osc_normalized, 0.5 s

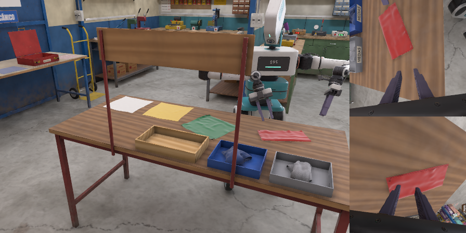R 453 -81 883, 46 27 -85, 16 91 38, 41. L 456 230 920, 37 -34 -86, -87 21 -45, 34. Base. Camera 1974 -534 1523, -92 -6 -39, -6 100 0

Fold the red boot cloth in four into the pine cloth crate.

[0.140, 0.301, 0.008, -0.398, -0.160, 0.141, 0.31, 0.109, 0.096, 0.101, 0.132, 0.122, 0.306, 0.40, 0.000, 0.000, 0.000]
